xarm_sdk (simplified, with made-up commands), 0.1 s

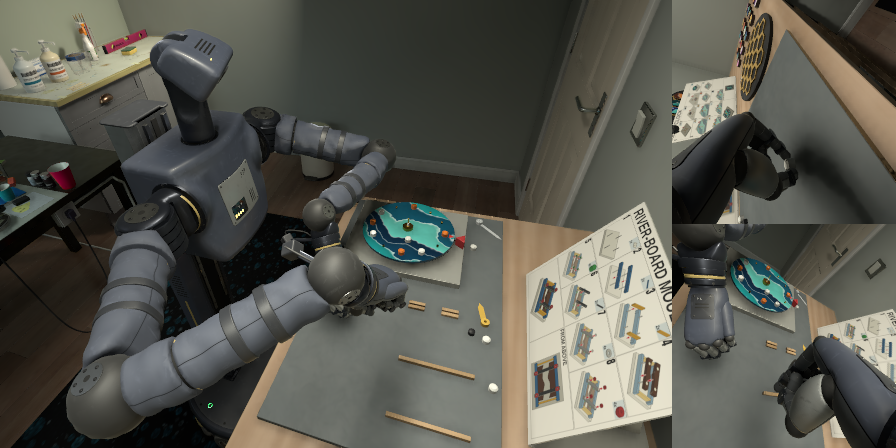R 506 -212 186, 0 0 -100, 34 94 0, 0, tips 21 44 80, 17 48 124, 6 44 75, -10 40 66, -23 39 60. L 423 -112 39, 46 5 -89, -12 99 0, 4, tips 16 -33 124, 16 -60 125, 7 -45 65, -10 -42 58, -22 -41 52. Base. Camera 609 -623 742, -28 72 -64, 95 32 -5
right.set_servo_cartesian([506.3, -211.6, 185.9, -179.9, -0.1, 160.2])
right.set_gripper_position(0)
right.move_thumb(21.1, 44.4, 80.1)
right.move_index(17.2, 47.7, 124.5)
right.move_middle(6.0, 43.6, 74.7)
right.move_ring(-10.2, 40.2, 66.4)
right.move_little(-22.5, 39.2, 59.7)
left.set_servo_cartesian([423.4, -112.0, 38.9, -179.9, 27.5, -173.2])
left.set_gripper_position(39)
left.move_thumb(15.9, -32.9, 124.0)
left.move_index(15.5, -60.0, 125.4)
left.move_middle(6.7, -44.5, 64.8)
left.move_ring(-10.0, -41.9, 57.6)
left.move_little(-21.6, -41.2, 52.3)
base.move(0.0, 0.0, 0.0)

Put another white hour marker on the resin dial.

right.set_servo_cartesian([506.4, -211.4, 185.9, -179.9, -0.1, 160.2])
right.move_thumb(21.0, 44.5, 79.9)
right.move_index(17.3, 47.4, 124.4)
right.move_middle(6.0, 43.6, 74.6)
right.move_ring(-10.2, 40.2, 66.3)
right.move_little(-22.5, 39.2, 59.6)
left.set_servo_cartesian([422.5, -112.6, 35.9, -180.0, 36.6, -173.2])
left.set_gripper_position(0)
left.move_thumb(16.9, -35.8, 123.0)
left.move_index(16.0, -54.2, 123.8)
left.move_middle(6.7, -44.5, 65.8)
left.move_ring(-10.0, -41.7, 57.7)
left.move_little(-20.6, -40.4, 52.8)
